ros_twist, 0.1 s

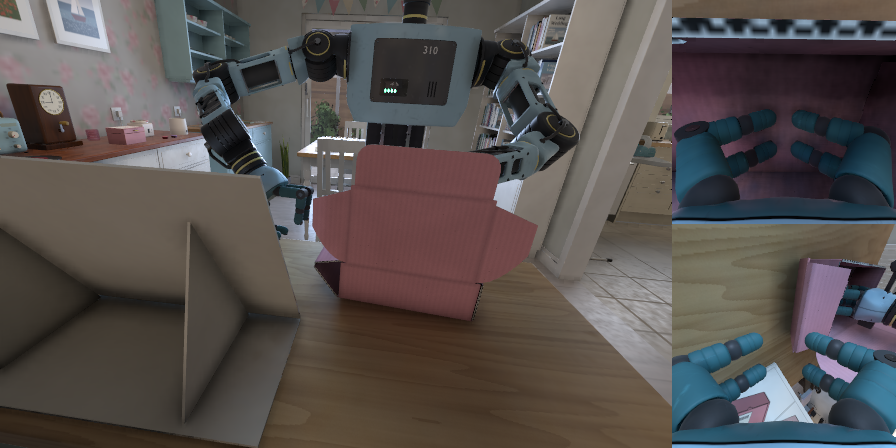R 443 -229 88, 20 62 -76, 3 77 64, 36, tips 19 -26 111, 19 26 111, -19 26 111, -19 -26 111. L 468 15 -5, 0 0 -100, 15 99 0, 13, tips 18 14 109, 19 -14 109, -19 -15 109, -19 15 109. Base. Camera 958 -128 323, -92 -4 -38, -7 100 5

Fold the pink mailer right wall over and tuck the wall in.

right_twist: {linear: {x: 0.010, y: 0.071, z: -0.081}, angular: {x: 0.10, y: -0.02, z: -0.01}}
right_gripper: {position: 0.036}
right_thumb: {thumb_x: 0.000, thumb_y: 0.000, thumb_z: 0.000}
right_index: {index_x: 0.000, index_y: 0.000, index_z: 0.000}
right_middle: {middle_x: 0.000, middle_y: 0.000, middle_z: 0.000}
right_ring: {ring_x: 0.000, ring_y: 0.000, ring_z: 0.000}
left_twist: {linear: {x: 0.000, y: 0.000, z: 0.000}, angular: {x: 0.00, y: 0.00, z: 0.00}}
left_gripper: {position: 0.017}
left_thumb: {thumb_x: 0.004, thumb_y: 0.008, thumb_z: 0.011}
left_index: {index_x: 0.000, index_y: 0.000, index_z: 0.010}
left_middle: {middle_x: 0.000, middle_y: 0.000, middle_z: 0.000}
left_ring: {ring_x: 0.000, ring_y: 0.000, ring_z: 0.000}
cmd_vel: {linear: {x: 0.000, y: 0.000}, angular: {z: 0.00}}
